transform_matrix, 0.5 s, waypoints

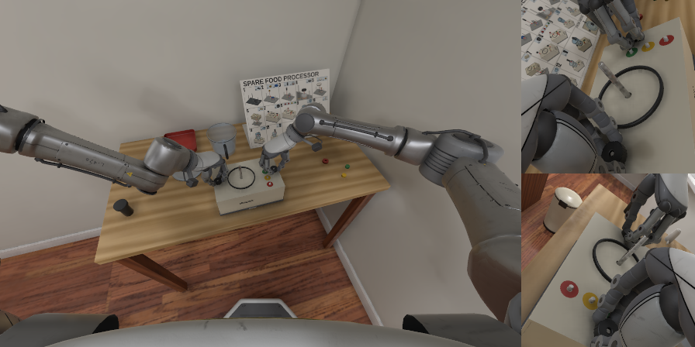R 596 -48 120, -1 0 -100, -17 98 0, 14, tips 16 32 133, 26 59 134, 7 67 136, -11 47 60. L 546 153 121, 2 0 -100, -74 67 -1, 15, tips 16 -33 134, 26 -66 135, 5 -64 135, -12 -47 60. Base. Head 0 52. Camera 130 1 686, 62 0 -79, 0 -100 0
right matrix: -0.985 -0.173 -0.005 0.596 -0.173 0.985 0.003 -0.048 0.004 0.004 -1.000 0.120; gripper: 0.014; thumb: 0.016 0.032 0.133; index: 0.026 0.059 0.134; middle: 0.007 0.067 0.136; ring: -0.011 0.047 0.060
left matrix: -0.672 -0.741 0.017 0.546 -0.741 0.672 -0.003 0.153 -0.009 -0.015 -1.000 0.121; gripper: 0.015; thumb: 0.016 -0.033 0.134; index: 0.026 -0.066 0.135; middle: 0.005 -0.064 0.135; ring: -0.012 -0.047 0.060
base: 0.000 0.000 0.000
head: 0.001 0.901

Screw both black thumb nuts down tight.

right matrix: -0.999 -0.051 0.001 0.600 -0.051 0.999 0.010 -0.047 -0.002 0.010 -1.000 0.121; gripper: 0.000; thumb: 0.017 0.062 0.122; index: 0.023 0.051 0.130; middle: 0.006 0.049 0.127; ring: -0.011 0.046 0.061
left matrix: -0.756 -0.655 0.009 0.545 -0.655 0.756 -0.011 0.151 0.000 -0.014 -1.000 0.121; gripper: 0.000; thumb: 0.017 -0.061 0.123; index: 0.023 -0.051 0.129; middle: 0.006 -0.052 0.129; ring: -0.011 -0.046 0.060
